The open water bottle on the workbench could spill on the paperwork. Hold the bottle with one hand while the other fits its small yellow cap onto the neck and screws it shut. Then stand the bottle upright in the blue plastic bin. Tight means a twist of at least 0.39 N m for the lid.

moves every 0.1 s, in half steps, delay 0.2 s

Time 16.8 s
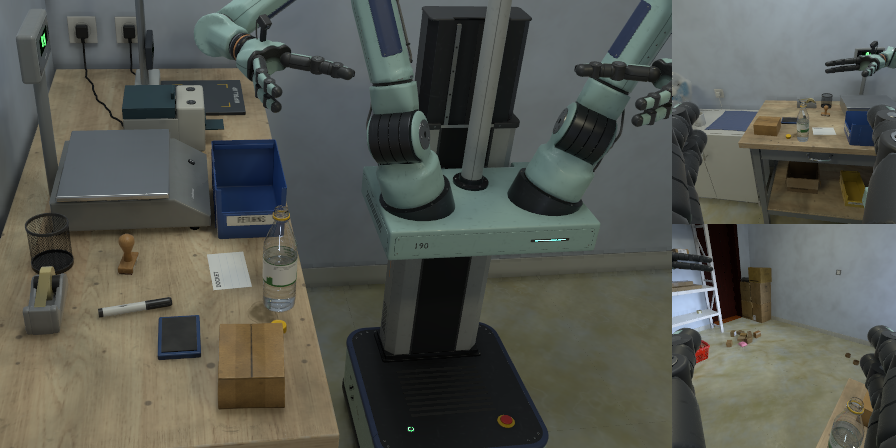C531 R495643610570507429429504430152t500408677i515590678m485590678e518601697 L630629590405507470469498595152t500592677i515409678m485409678e693601697

hold
R500500498498500508500t500504500i500497500m500497500 L492504498t500496500i500504500m500504500
R500500494497500518500t500507500i500493500m500493500 L476512495500500498500t500493500i500508500m500508500
R500500490495500534500t500510500i500490500m500490500 L456524492t500490500i500510500m500510500
R501502486492500550500t500510500i500490500m500490500 L438534489500502496500t500490500i500510500m500510500
R501504480489498562500t500509500i500490500m500490500 L422542487500502494500t500491500i500510500m500510500
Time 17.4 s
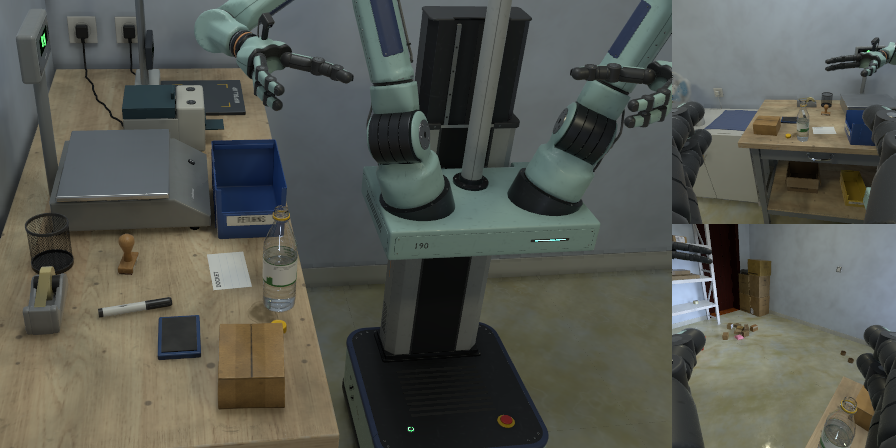C531 R495643608569515429429492430145t500415677i515583679m485583679e520601698 L625632589405508470470498595145t500585677i515417678m485417678e693601695

R501504476489496572500t500507499i500490499m500490499 L411550482502502494500t500493500i500510500m500510500
R499506472489492576500t500506499i500490499m500490499e539498518 L403552480502502494500t500494500i500511500m500511500
R499506470491488576500t500506500i500490500m500490500e533498513 L401554482500502494500t500494500i500504500m500504500
R501508466491482576500t500507500i500490500m500490500e526500511 L401554482500502494500t500493500i500504500m500504500
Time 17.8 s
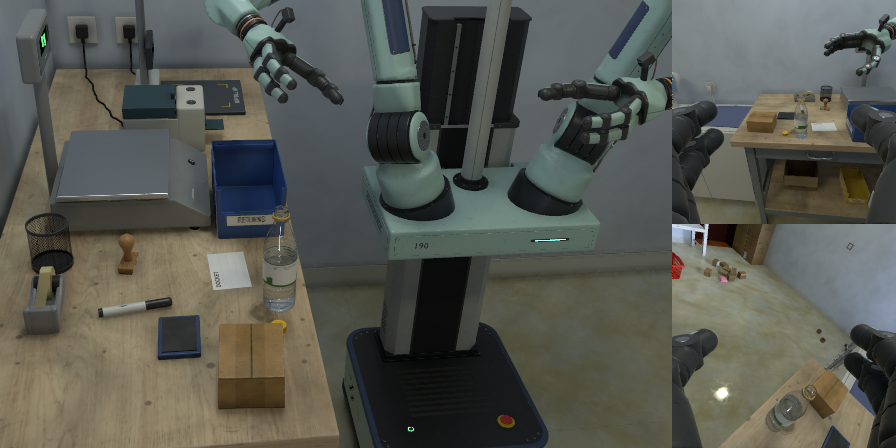C531 R495645604557541429446454430121t500426677i515570678m485570678e527601702 L607642586405512472472498596122t500575677i515430678m485430678e690599685

R499510464493478576500t500508500i500489500m500489500e522500509 L401554482500502494500t500502500
R500512460495476574500t500508500i500488500m500488500e516498503 L401554482500502494500t500495501i500509500m500509500
R500512456495472572500t500508500i500488500m500488500e510498498 L401554482502500494500t500501500i500501500m500501500
R500514450497468570500t500508500i500489500m500489500 L401554482502500494500t500496499
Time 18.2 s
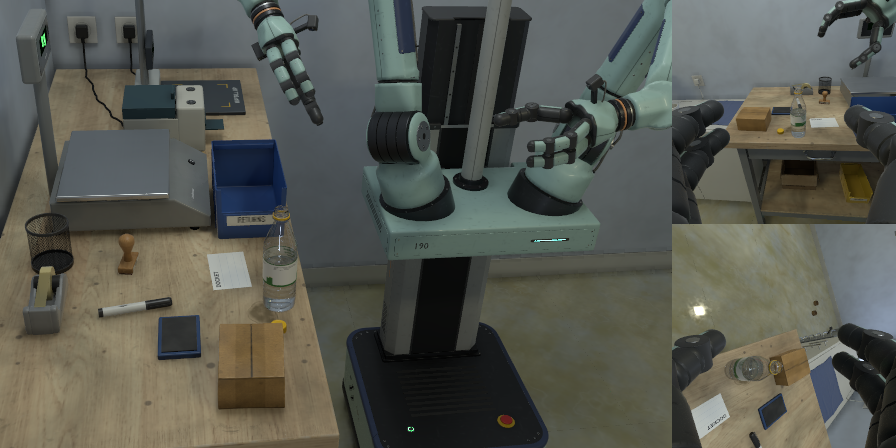C531 R494648596539564434490432428099t500435677i515557678m485557678e531601704 L586653582405516475474499597114t500571677i515435678m485435678e683599670

R500518446499466568500t500509500i500495500m500495500 L399554482500502494500
R500520440501462566500t500509500i500496500m500496500 L401554480500502494500
R501524436503460564500t500509500 L401554480500502494500
R499526428505456562500t500499500i500499500m500499500 L401554482500502494500
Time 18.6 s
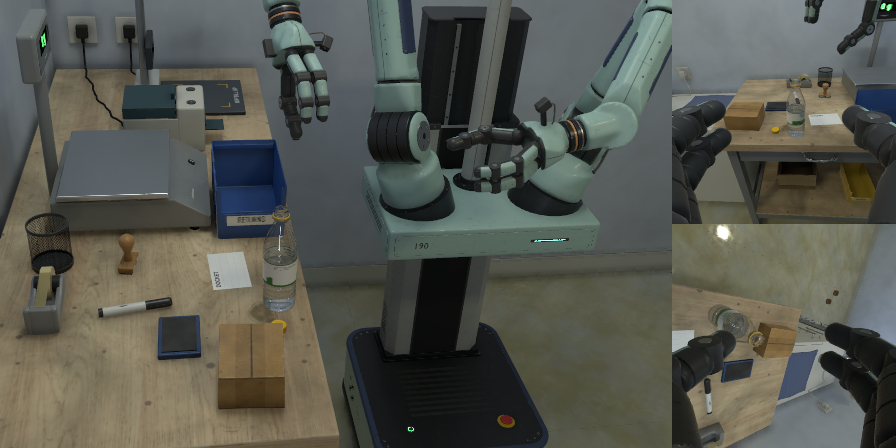C531 R494652584519578441543439433080t500445677i515548678m485548678e529600700 L564665578405521477476499597110t500567677i515435678m485435678e671600655

R497528422505454560500t500505500i500494500m500493500 L401554480500502494500
R496532414506450556500t500502500i500499500m500499500 L401554480500502494500
R496536408508448554500t500505500 L399552480500502494500
R496538406510448552500t500503500i500499500m500499500 L401552480500500494500e412530452
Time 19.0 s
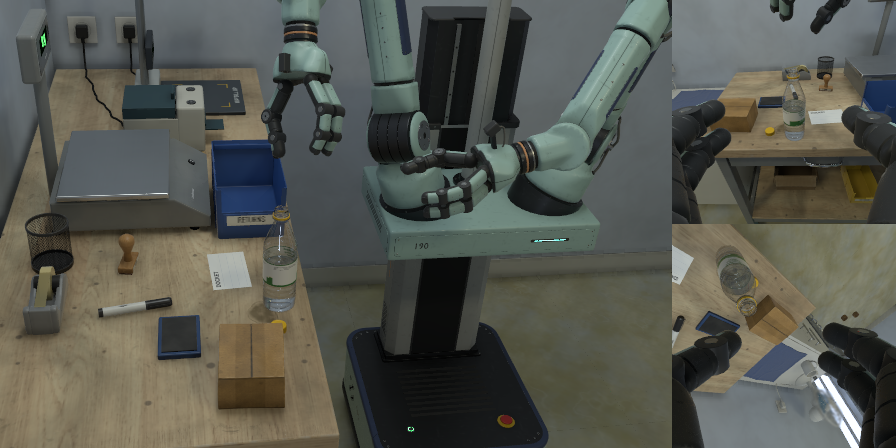C531 R493657570503585447580466450073t500449677i515545678m485544678e525598691 L546675574405524479478500598111t500567676i515434678m485434678e661604644

R496538404512448551500i500501500m500501500 L401554480500500494500e412534458
R496534410512450547500 L409550482500502496500e421538463
R497532420512454541500 L419542485500502496500
R497526438511464532500 L438530487
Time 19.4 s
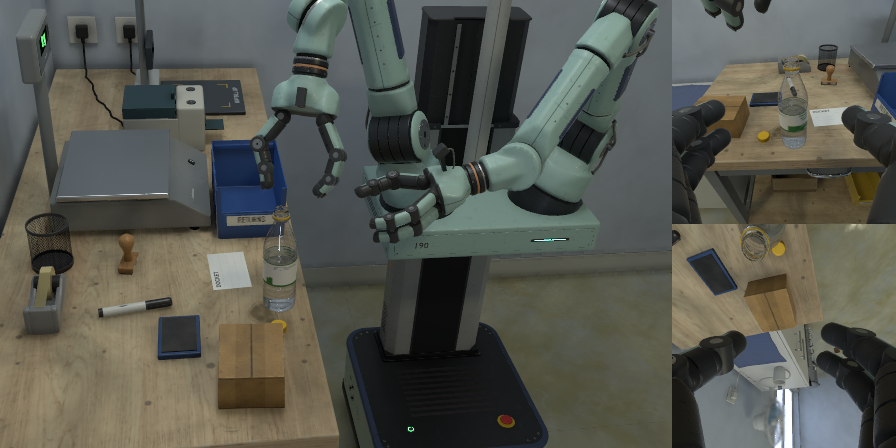C531 R491665548489588454599507490069t500453677i515545678m485545678e515598668 L523688570406529482481500598111t500567676i515434678m485434678e639613631

R498518456509476522500 L456522492500500498500
R499510476505486514500 L474512495
R500504490
hold
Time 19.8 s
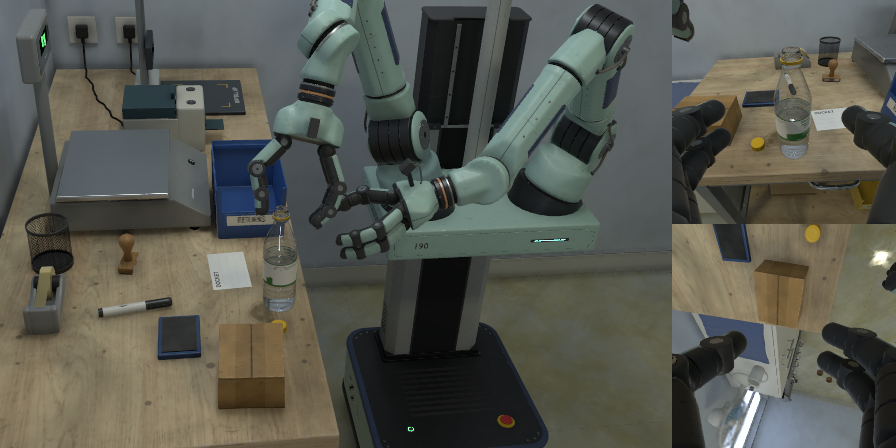C531 R491669538482589457596525511070t500453677i515545678m485545678e511600656 L512694568406531483482500598111t500567676i515434678m485434678e630618627

hold
hold
L488510498t500499500i500501500m500501500
L472522499t500496500i500504500m500504500
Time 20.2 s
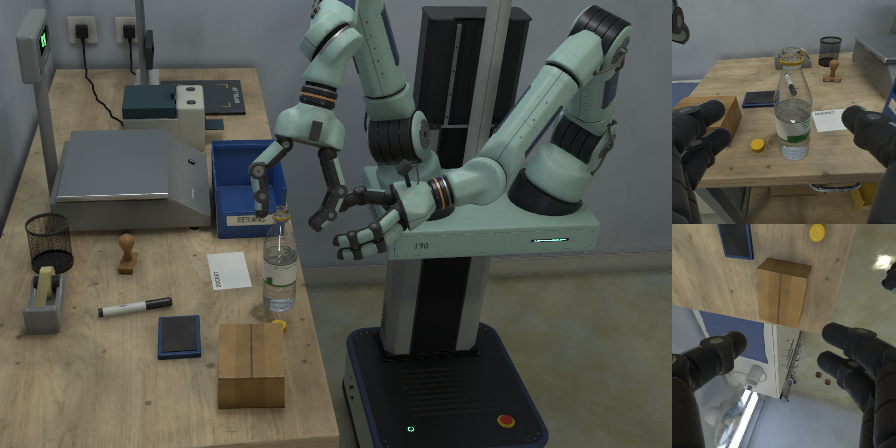C531 R491669537482588457596525511070t500453677i515545678m485545678e511600656 L512694568406531482482500598111t500567676i515434678m485434678e630618627

L454538498t500496500
L440548498t500496500i500504500m500504500
L432554497t500497500i500504500m500504500
L432552497i500504500m500504500
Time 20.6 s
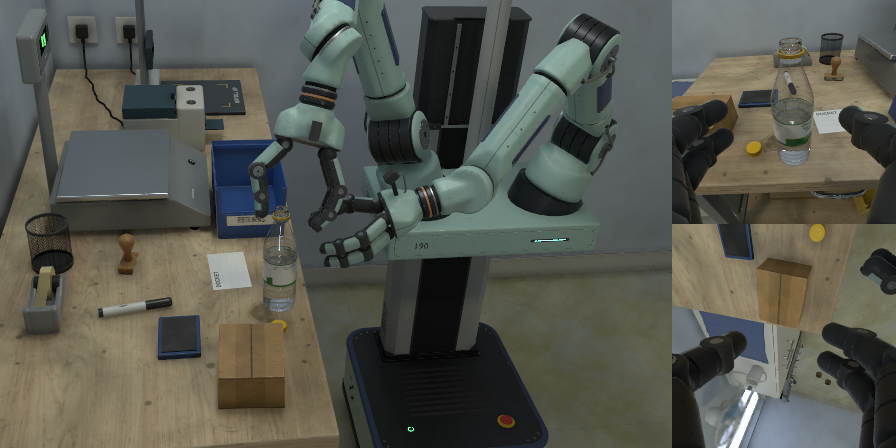C531 R491669538482588457596525511070t500453677i515545678m485545678e511600656 L503701568406531483482500598103t500563676i515438678m485438678e622624624

L440544496t500498500i500504500m500504500
L450532496t500497500i500505500m500505500
L462520492t500497500i500505500m500505500
L472514495t500496500i500505500m500505500
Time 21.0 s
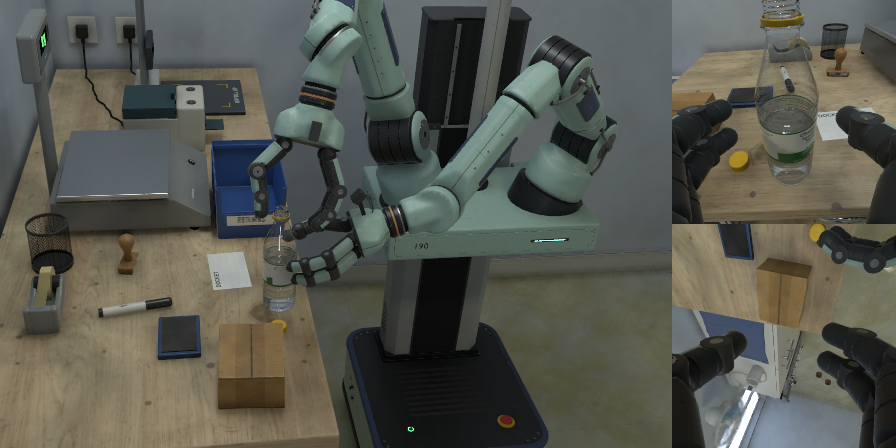C531 R491669538482588457596525511070t500453677i515545678m485545678e511600656 L490710567406531483482500598096t500561676i515443678m485443678e611634621

L484508497i500505500m500505500
Lt500497500i500505500m500505500
Lt500497500i500505500m500505500
Lt500496500i500505500m500505500
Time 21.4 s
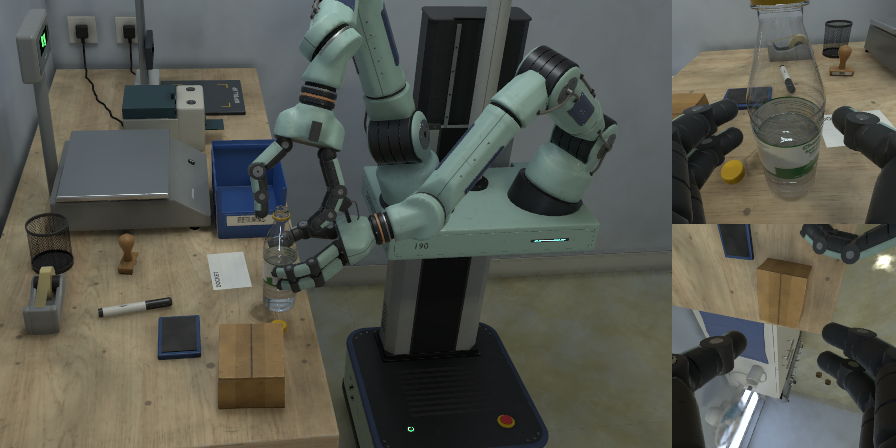C531 R491669538482588457596525511070t500453677i515545678m485545678e511600656 L486712566406531483482500598086t500557676i515448678m485448678e608637620

Lt500495500i500505500m500505500
Lt500495500i500505500m500505500
Lt500495500i500505500m500505500
Lt500495500i500505500m500505500
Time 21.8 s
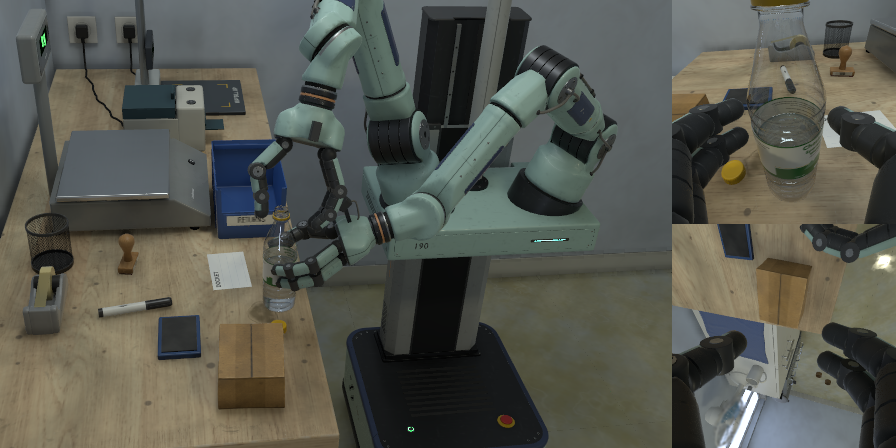C531 R491669538482588457596525511070t500453677i515545678m485545678e511600656 L486712566406531482482500598076t500552676i515454678m485454678e608637620

Lt500495500i500505500m500505500
Lt500495500i500505500m500505500
Lt500495500i500505500m500505500
Lt500495500i500505500m500505500
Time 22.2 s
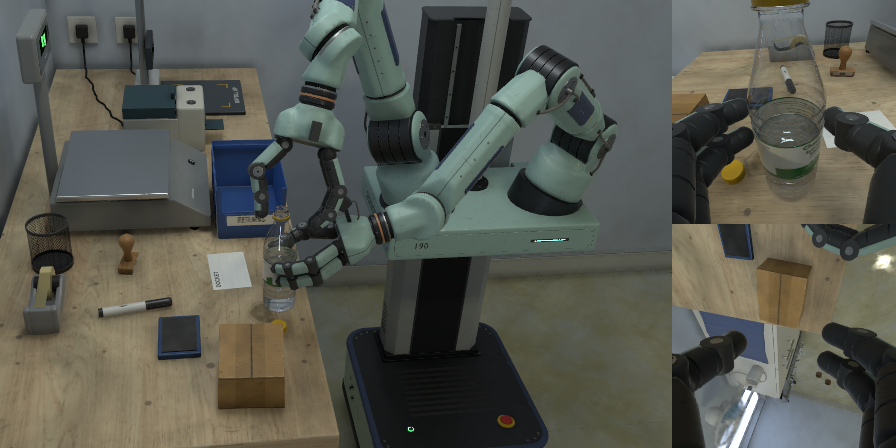C531 R491669538482588457596525511070t500453677i515545678m485545678e511600656 L486712566406531482482500598064t500546676i515460678m485460678e608637620

Lt500501500i500506500m500506500
Lt500501500i500506500m500501500
Lt500492499i500505499m500505499
Lt500481496i500509497m500511497
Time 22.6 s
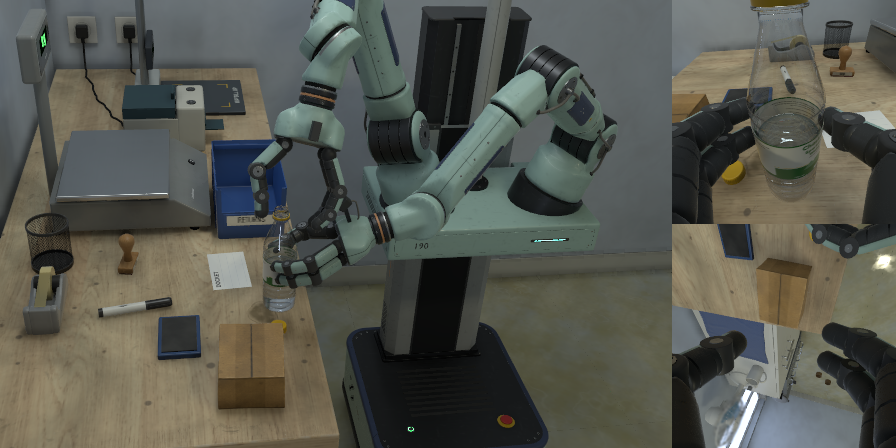C531 R491669538482588457596525511070t500453677i515545678m485545678e511600656 L486712566406531482482500598059t500546677i515465679m485464679e608637620

Lt500475495i500515496m500516496
L502492500m500516496
L504480502t500477495i500517496m500518496
L506464506
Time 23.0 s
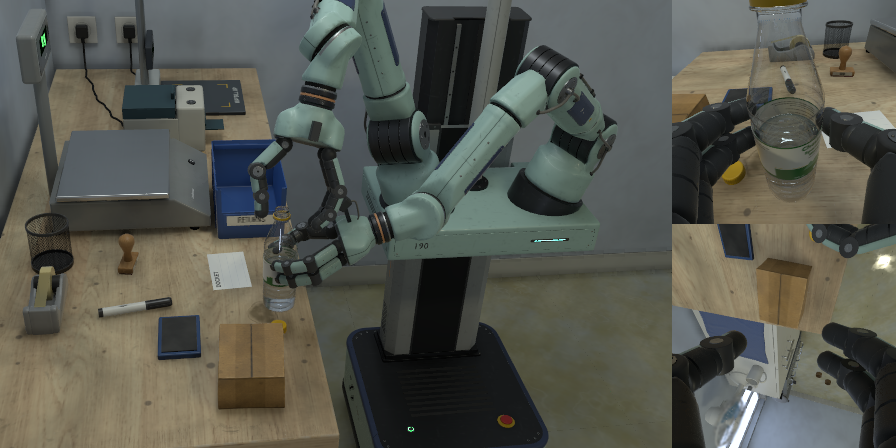C531 R491669538482588457596525511070t500453677i515545678m485545678e511600656 L486712566407531482482500598054t500541676i515465678m485464678e608636620

L511452516500502500500
R500508502502500498500 L525454533
R500522504506500498500 L542470552500504500500
R498542506512500497500 L553488564500506500500
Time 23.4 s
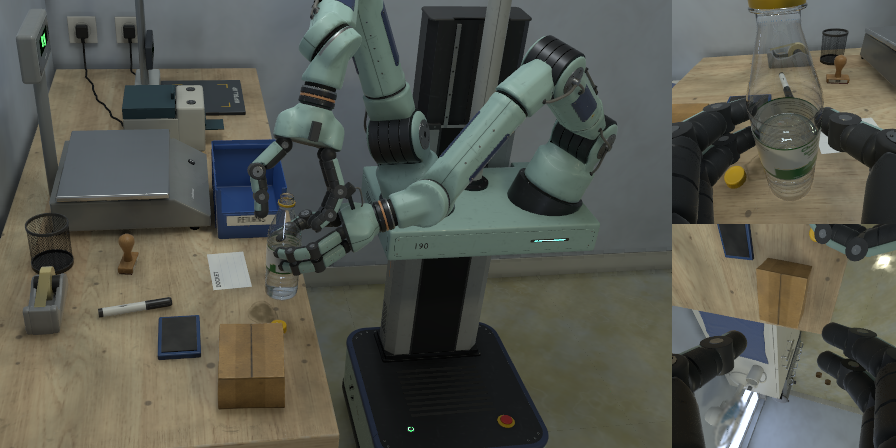C531 R491670538482589457596525511070t500453677i515545678m485545678e511600655 L489704570406531483482500598053t500541676i515465678m485465678e612630624

R498562508516500493500 L555496566500506500500
R496580508522500489500 L551498562500506500500
R496594512527500487500 L542500556500506498500
R496602512529500487500 L532500543
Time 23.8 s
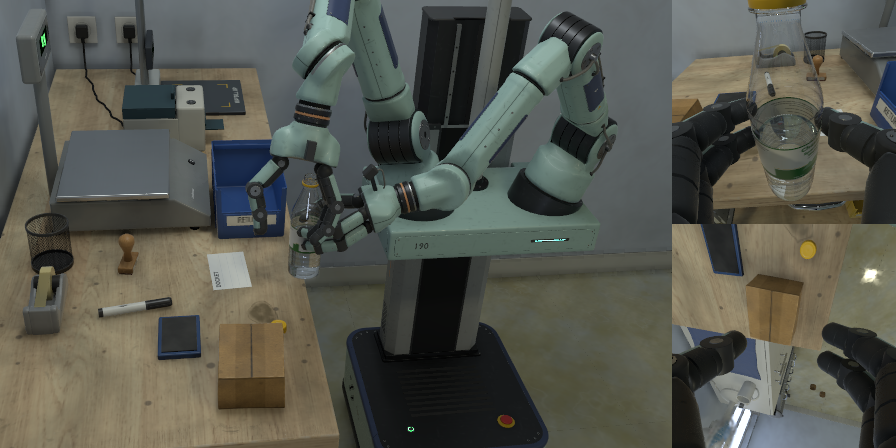C531 R490683540487594468597518514070t500453677i515545678m485545678e509602649 L500702583406531486485500599053t500541676i515466678m485465678e620620630

R496604512530500489500 L523500531502504500500
R496596510528500489500 L515500519
R496586510524500489500 L508500508
R496566508518500493500e474532455 L502498504500502500500
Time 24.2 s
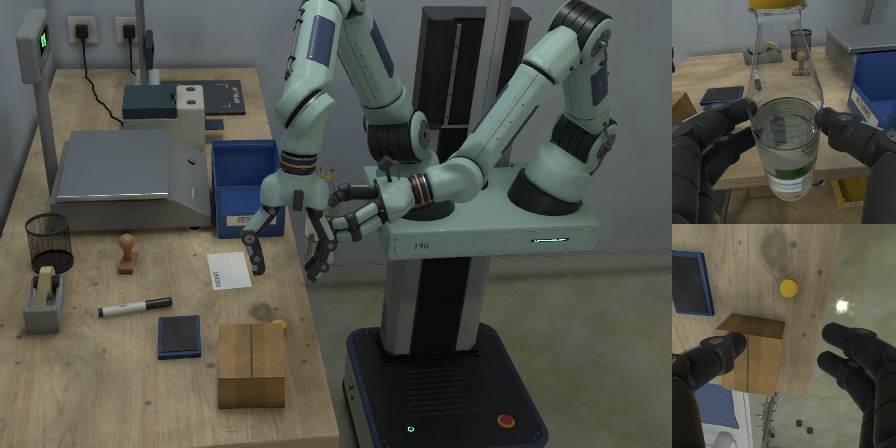C531 R489704542495599489598507517070t500453677i515545678m485545678e504609634 L506702590406531488487500599053t500541676i515466678m485465678e623617632

R498546506512500495500e479526467
R500528504508500496500
hold
hold
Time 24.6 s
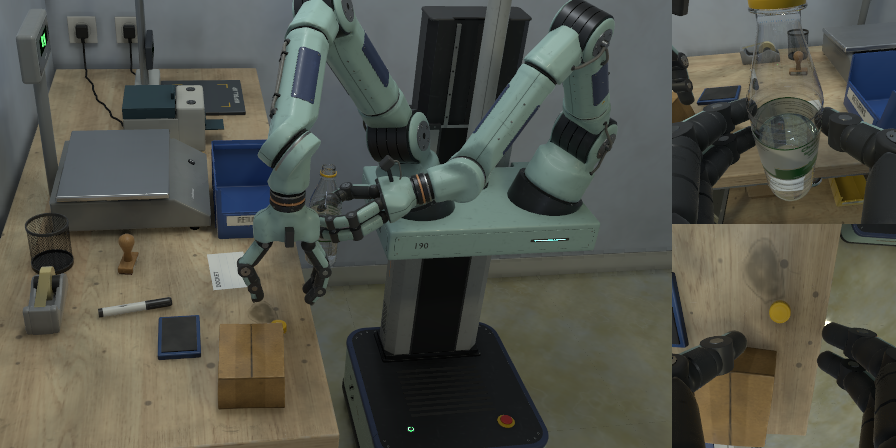C531 R489715544500600500599500517070t500453677i515545678m485545678e500614627 L506702591406531489488500599053t500541676i515466678m485465678e623617632

R500498502
hold
R500502500t500502500i500498500m500498500
R496516502t500505500i500495500m500495500
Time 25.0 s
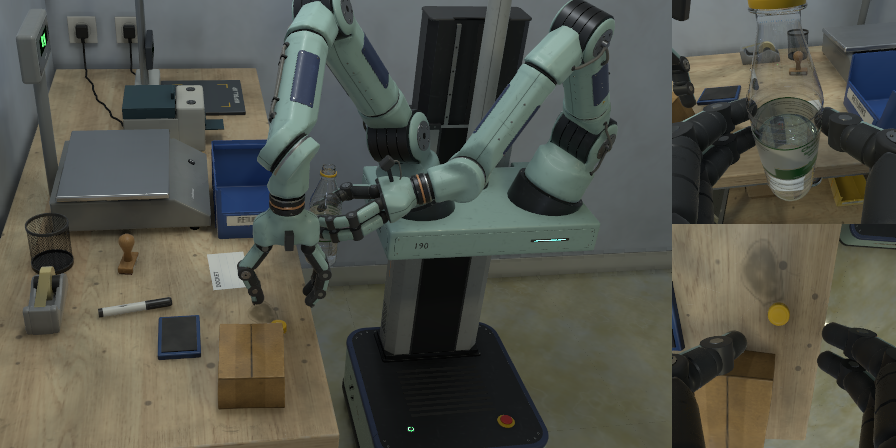C531 R489716544500600500599500517070t500453677i515545678m485545678e500614627 L506702590406531489488500599053t500541676i515466678m485465678e623617632

R492532506t500505500
R488550507t500505500i500495500m500495500
R488558509t500505500i500495500m500495500
R490554508t500505500i500495500m500495500
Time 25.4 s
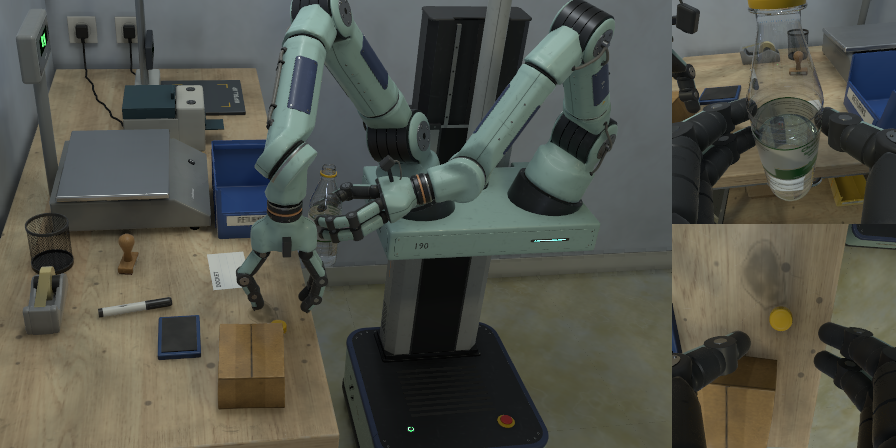C531 R487720545500600500599500517061t500457677i515541678m485541678e499615626 L506702590406531489488500599053t500541676i515466678m485465678e623617632

R494542504t500505500i500495500m500495500
R500532502t500505500i500495500m500495500
R502524502t500505500i500495500m500495500
R500514500t500505500i500495500m500495500
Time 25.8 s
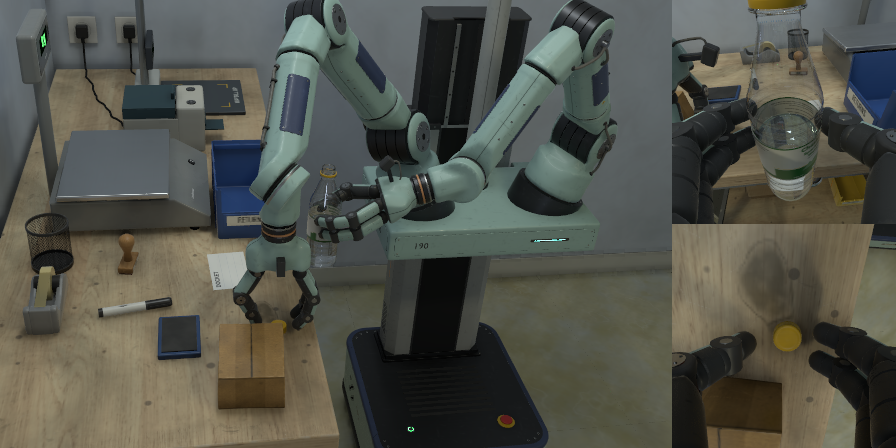C531 R486732546500600500599500517049t500463677i515535678m485535678e496619623 L506702590406531489488500599053t500541676i515466678m485465678e623617632

Rt500505500i500495500m500495500
Rt500505500i500495500m500495500
Rt500506500i500495500m500495500
Rt500506500i500495500m500495500
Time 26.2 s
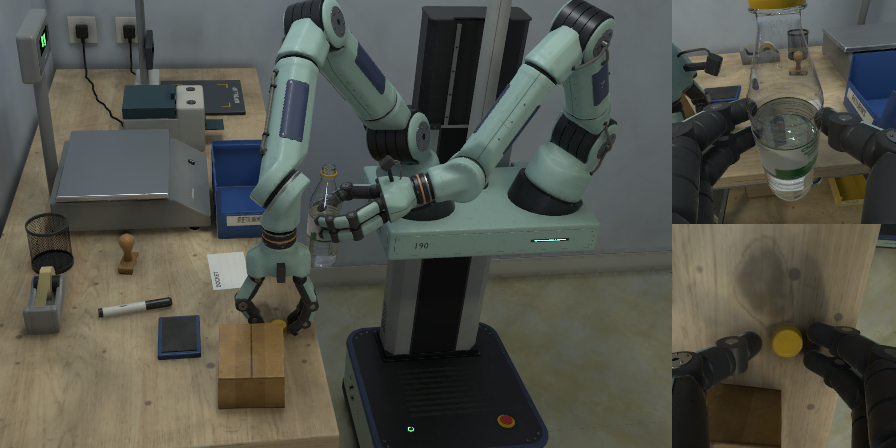C531 R486733546500600500599500517038t500469677i515529678m485529678e496619622 L506702591406531489488500599053t500541676i515466678m485465678e623617632

Rt500506500i500495500m500495500
Rt500506500i500495500m500495500
Rt500506500i500495500m500495500
Rt500506500i500495500m500495500
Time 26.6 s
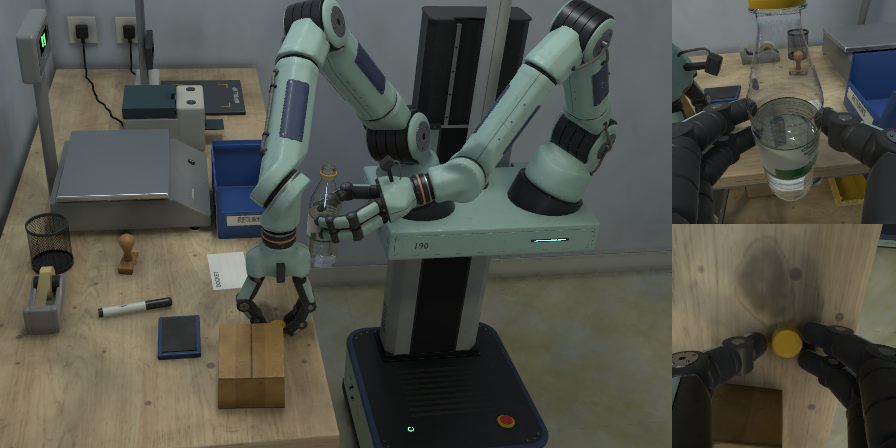C531 R485733546500600500599500517026t500474677i515524678m485524678e496619622 L506702591406531489488500599053t500541676i515466678m485465678e623617632

Rt500501500i500500499m500495500
Rt500506498i500496499m500497499
Rt500514495i500490497m500492497
Rt500522491i500484495m500486494
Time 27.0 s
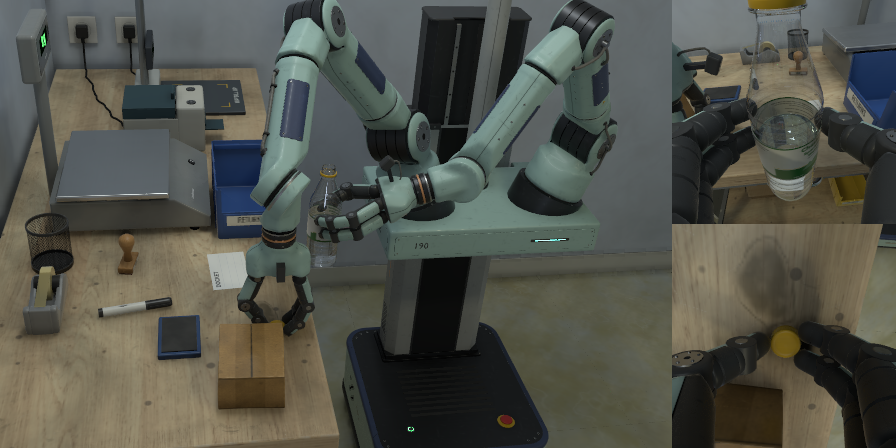C531 R485733546499600500599501517023t500475677i515522678m485521679e496619622 L506702591406531489488500599053t500541676i515466678m485465678e623617632

Rt500523490i500484494m500485494
Ri500483494m500484494
R502492502
R502476502t500521491
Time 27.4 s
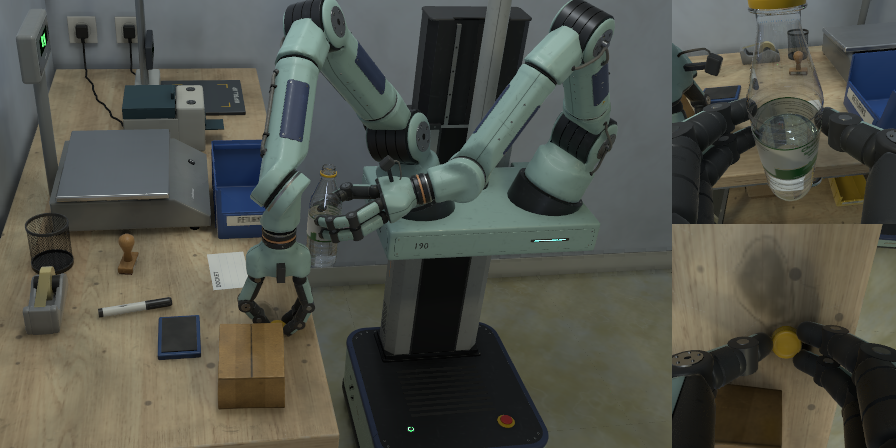C531 R486733546500600500599500517019t500478676i515521678m485520678e496619622 L506702591406531489488500599053t500541676i515466678m485465678e623617632

R502450504
R504428508
R507410514
R509396520
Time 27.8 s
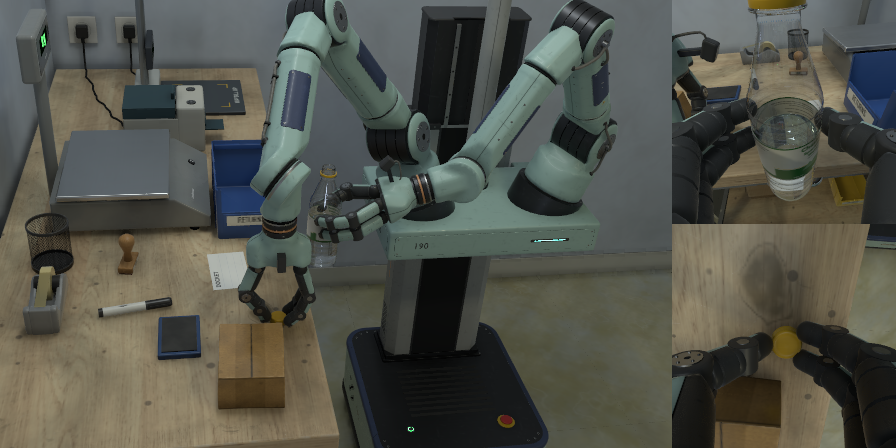C531 R486726547500600500599500517019t500478676i515521678m485520678e497617624 L506702590406531489488500599053t500541676i515466678m485465678e623617632

R511388524
R511386526
R513388527
R513388527
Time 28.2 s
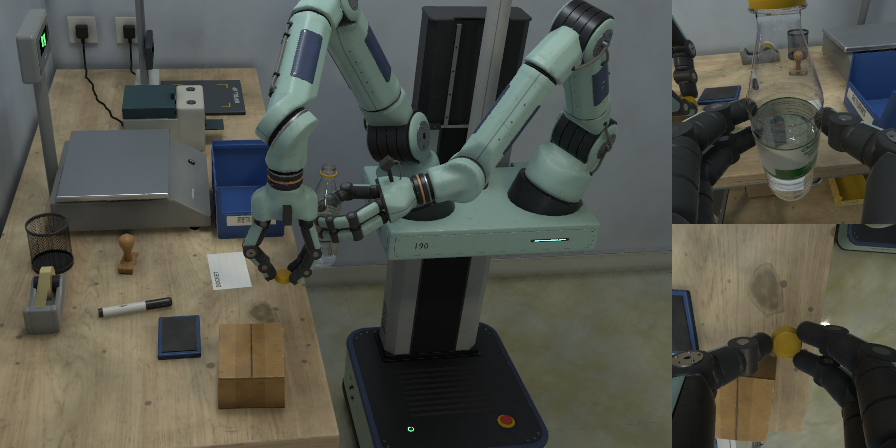C531 R488701552500600499599501517019t500478676i515521678m485520678e503608637 L506702591406531489488500599053t500541676i515466678m485465678e623617632

R511388528
R513388531
R516394541
R524404555
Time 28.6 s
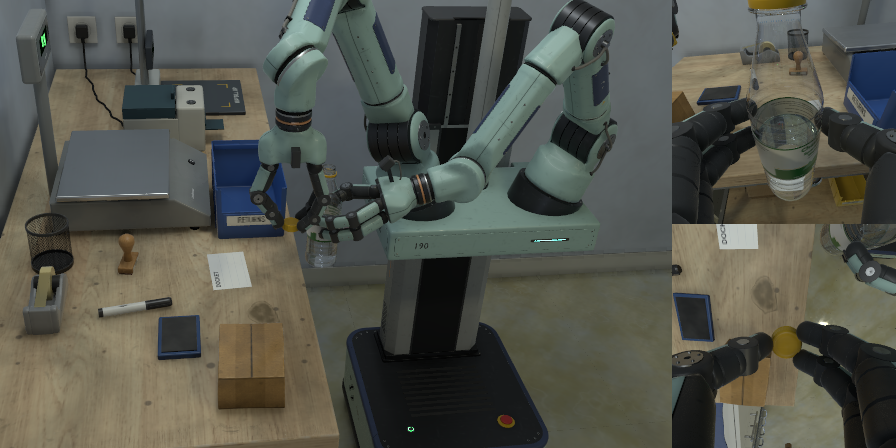C531 R490677558500600499599500517019t500478676i515521678m485520678e507604646 L506702590406531489488500599053t500541676i515466678m485465678e623617632

R531424573
R538450592
R540474596
R536490588
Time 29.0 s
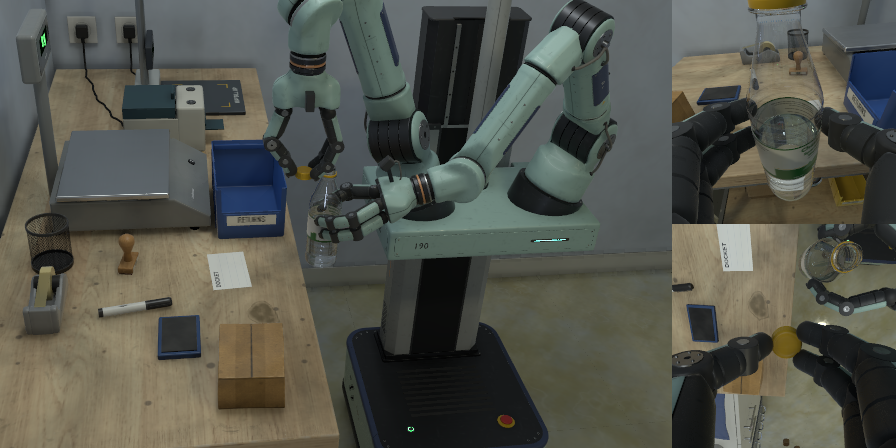C531 R496661573500600499599501517019t500478676i515521678m485520678e513599660 L506702590406531489488500599053t500541676i515466678m485465678e623617632

R529500571
R522502551e524496545
R513502531
R505500512
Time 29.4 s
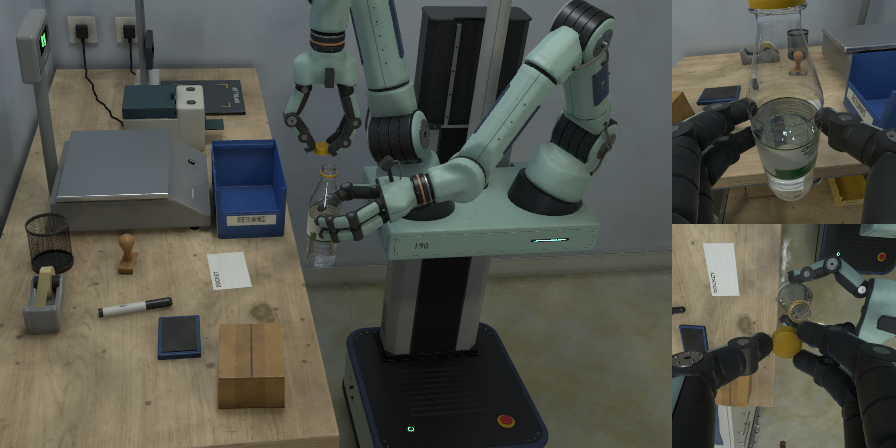C531 R503660588499600499599501517019t500478676i515521678m485520678e518597676 L506702591406531489488500599053t500541676i515466678m485465678e623617632

hold
R500500500
hold
hold
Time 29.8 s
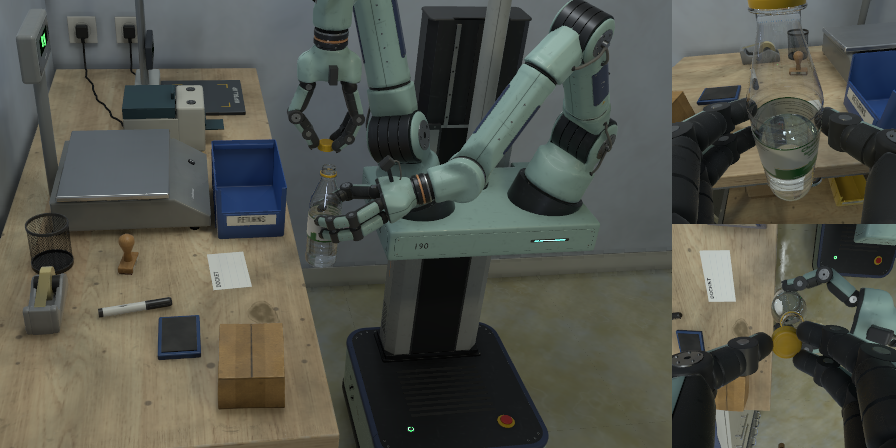C531 R503660589500600500599500517019t500478676i515521678m485520678e519597677 L506702590406531489488500599053t500541676i515466678m485465678e623617632

hold
R504514502
R508530504
R510538506
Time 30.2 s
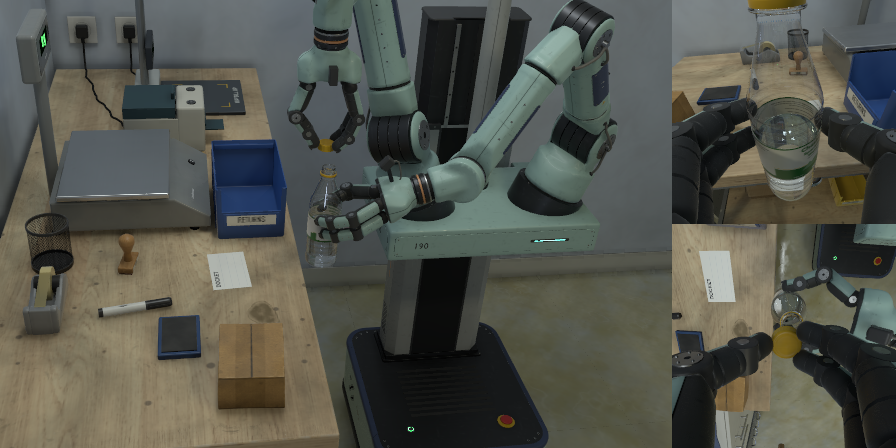C531 R504661590500600500599500517019t500478676i515521678m485520678e519597677 L506702590406531489488500599053t500541676i515466678m485465678e623617632

R508540506
R506534504
R504526502
R502520500
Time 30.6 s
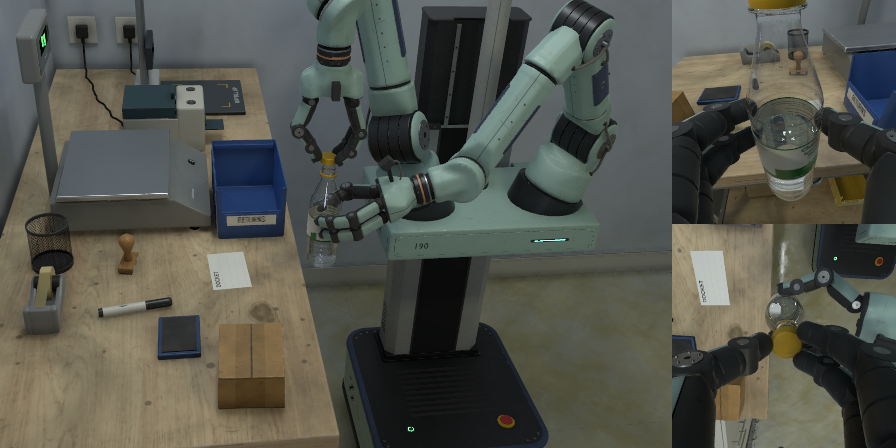C531 R505669591500600500599500517019t500478676i515521678m485520678e520597678 L506702591406531489488500599053t500541676i515466678m485465678e623617632

R500518500
hold
hold
hold
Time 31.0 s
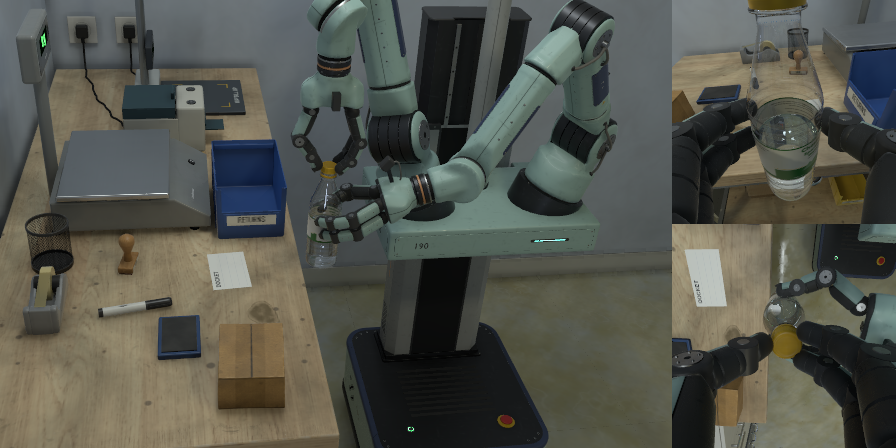C531 R505672591500600500599500517019t500478676i515521678m485520678e519597678 L506703591406531489488500599053t500541676i515466678m485465678e623617632

hold
R500504500500522500500
R500504502500548500500
R500504502500570500500
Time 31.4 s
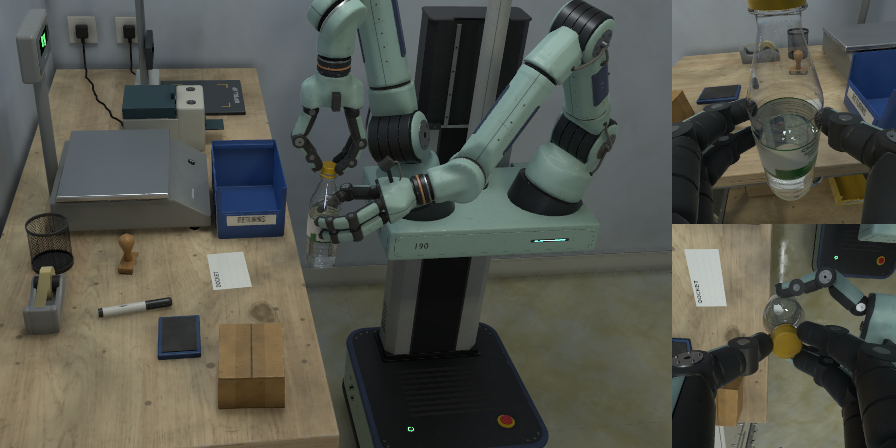C531 R505672591500600500599500511019t500478676i515521678m485520678e520597678 L506703590406531489488500599053t500541676i515466678m485465678e623617632

R500504502500584500500t500520492m500483493
R498504502500590500500
R498504504500590500500e518494497
R500504504500590500500 L502496500
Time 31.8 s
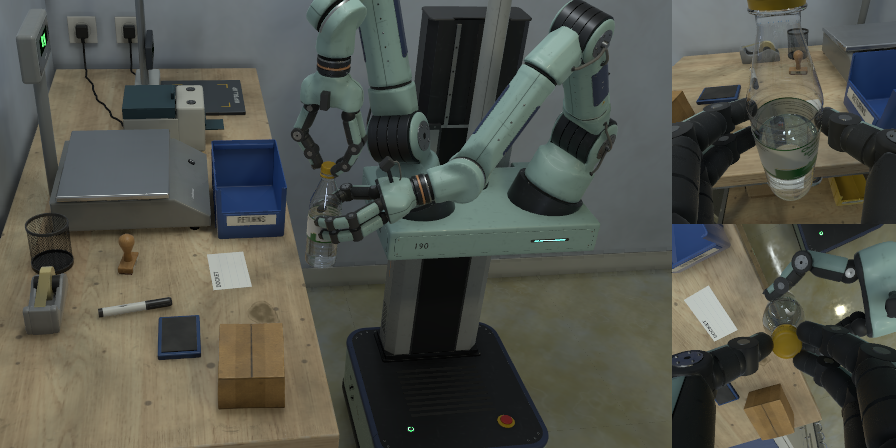C531 R505672591500600500590500456019t500478676i515521678m485520678e521597678 L506703590406531489488500599053t500541676i515466678m485465678e623617632

R502504502500590500500
R502506502502590500500
R500506502502592500500
R500504502500592500500
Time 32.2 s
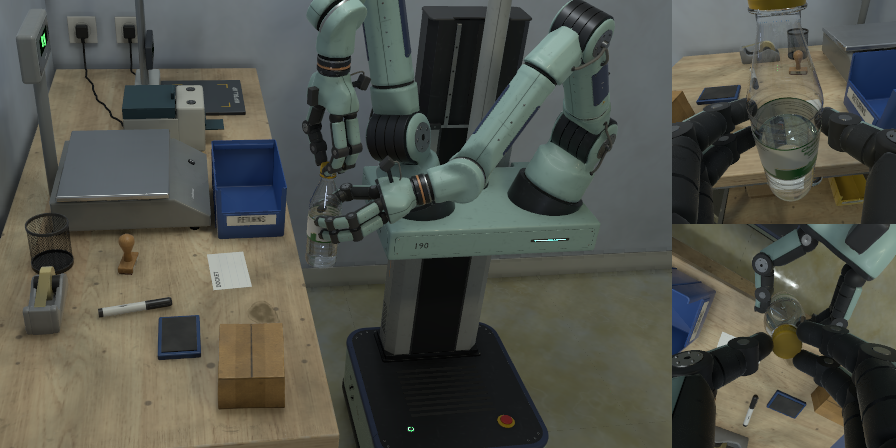C531 R505673591500600500545500411019t500478676i515521678m485520677e525596678 L506703590406531489488500599053t500541676i515466678m485465678e623617632

R500504504500592500500e524496497
R502504504500592500500
R502504502500594500500
R502504502500592500500
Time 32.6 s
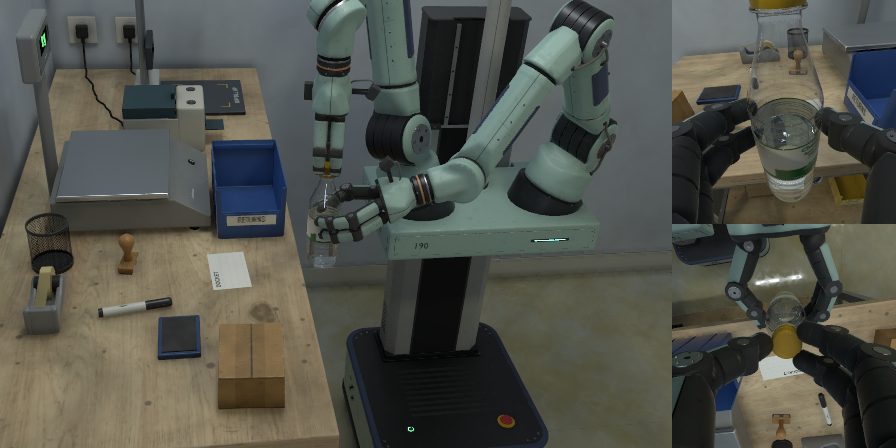C531 R505673592500600500480500402019t500478676i515521678m485520677e529595677 L506703591406531489489500599053t500541676i515466678m485465678e623617632

R502506502502592500500
R502506500502594500500e529496487
R502504500500596498500
R502504502500596498500
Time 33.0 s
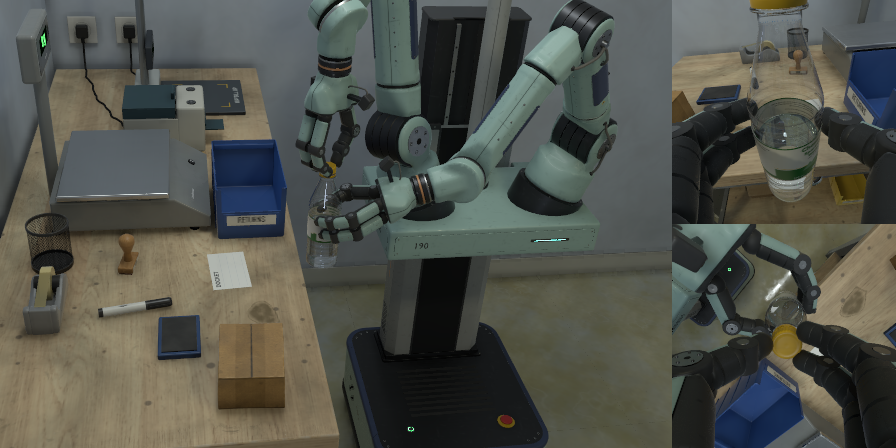C531 R506673592500600500423500436019t500478676i515521678m485520677e534594676 L506703591406531489488500599053t500541676i515466678m485465678e623617632

R502504502500596500500
R502506500502598500500
R502504500502598500500e543496478
R502504500500600500500
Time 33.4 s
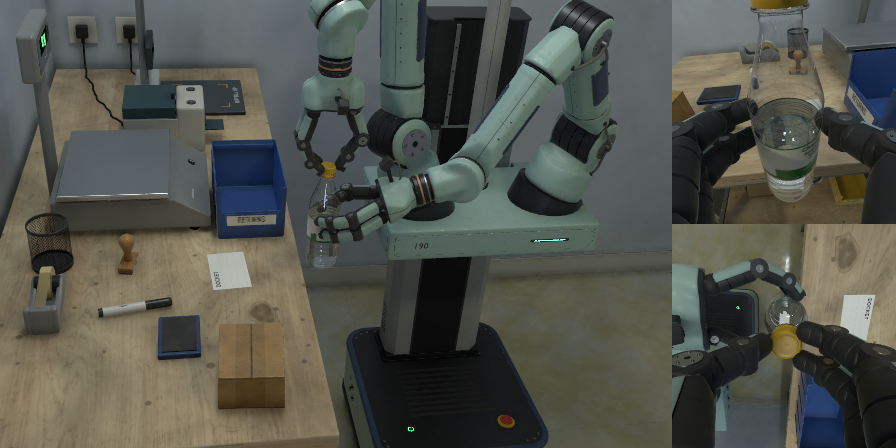C531 R506673591500600500400500501019t500478676i515521678m485520677e540594673 L506703591406531489488500599053t500541676i515466678m485465678e623617632

R502504500500600500500
R502504500500596498500
R500504498500586498500e551504468
R500504498500578500500
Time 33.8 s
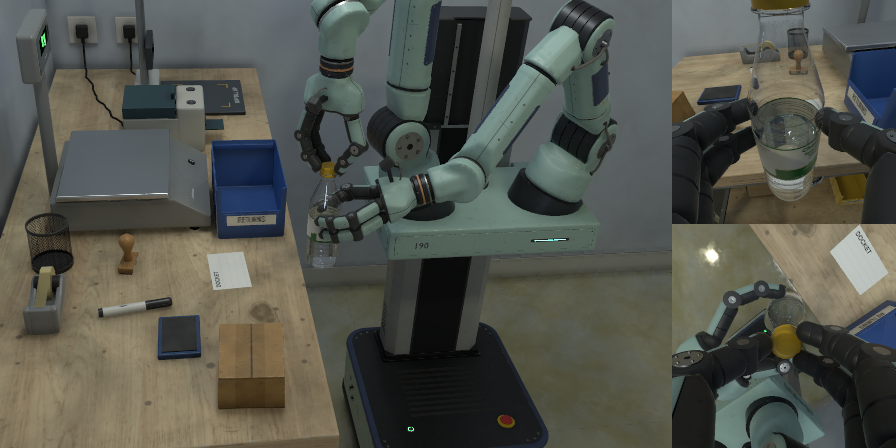C531 R506673591500600500425500566019t500478676i515521678m485520677e551593668 L506703590406531489488500599053t500541676i515466678m485465678e623617632

R500504500500570500500
R500504500500562500500
R500504500500554500500
R500504500500548500500
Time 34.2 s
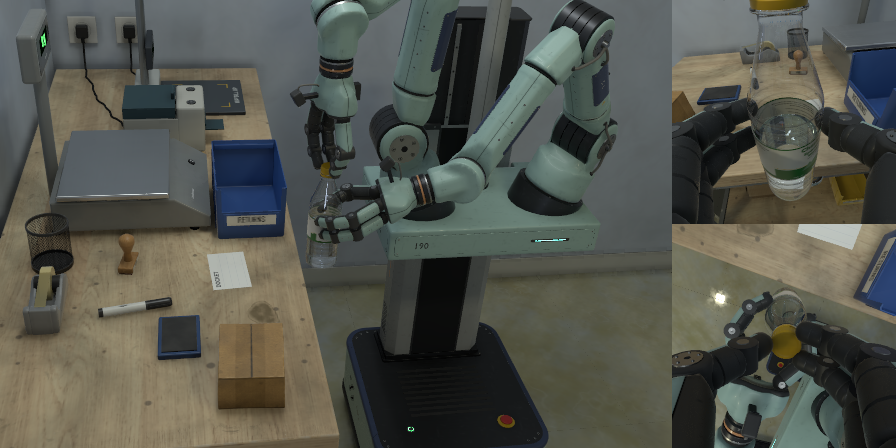C531 R506673591500600500462500593019t500478676i515520677m485520677e558594663 L506703590406531489489500599053t500541676i515466678m485465678e623617632

R500504500500544498500
R500504502500540498500
R500504502500532500500
R502504500500522500500
